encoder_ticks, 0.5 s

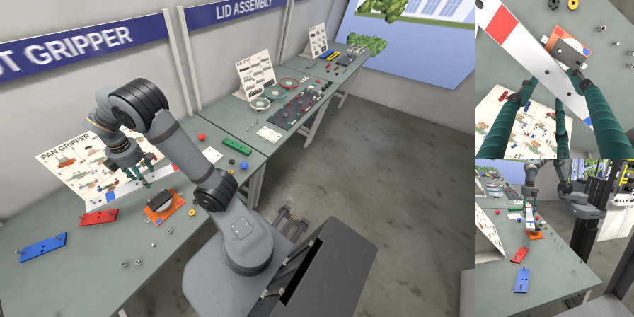R joints 10 -30 26 101 -17 61 -74, 560 94 176, 1 0 -100, -97 22 -1, 71. Torso joints 813. Base. Camera -6 113 793, 44 -47 -77, -73 -69 0
2163,1711,2340,3202,1858,2745,1208,71,813,0,0,2048

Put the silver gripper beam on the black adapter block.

2174,1674,2345,3233,1872,2707,1073,60,814,0,0,2048
